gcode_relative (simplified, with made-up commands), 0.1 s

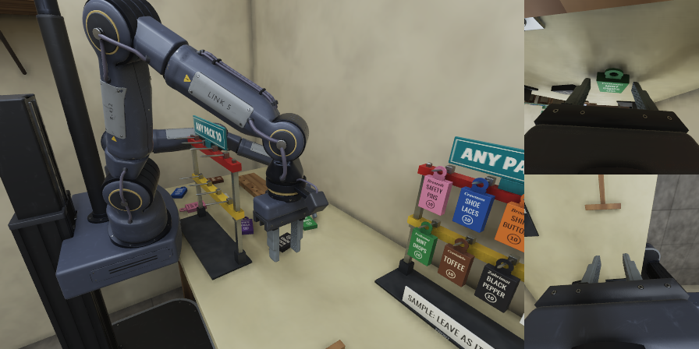R 292 -510 224, 0 0 -100, -100 -5 0, 40. L 607 -167 20, -15 -69 -71, 98 -21 0, 76. Base. Camera 49 -870 559, 44 81 -38, 87 -49 -2

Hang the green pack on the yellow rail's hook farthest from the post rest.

T2 G91 G1 X0.1 Y-0.2 Z0.4 A0.0 B0.0 C0.0 S47.2
